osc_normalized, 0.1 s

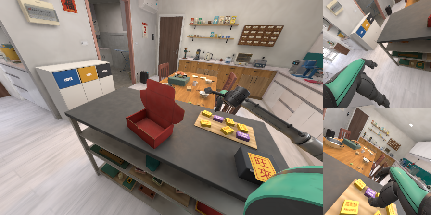R 482 -565 170, 34 -26 -90, 56 -72 42, 62, tips 15 10 125, 24 88 126, 6 88 125, -10 40 65, -21 39 58. L 447 334 208, 0 0 -100, -100 0 0, 96, tips 15 12 123, 23 -106 124, 6 -106 125, -10 -40 66, -22 -39 60. Base. Head -25 25. Camera 142 -39 463, 76 -38 -53, -42 -91 6

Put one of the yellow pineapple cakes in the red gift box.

[-0.044, -0.027, -0.048, 0.047, 0.040, -0.096, -0.56, 0.000, 0.000, 0.000, 0.000, 0.000, 0.000, 0.000, 0.000, 0.000, 0.000, 0.000, 0.000, 0.000, 0.000, 0.000, 0.000, 0.000, 0.000, 0.000, 0.000, 0.000, -1.00, 0.000, 0.000, 0.000, 0.000, 0.000, 0.000, 0.000, 0.000, 0.000, 0.000, 0.000, 0.000, 0.000, 0.000, 0.000, 0.000, 0.000, 0.000, 0.000, 0.000]
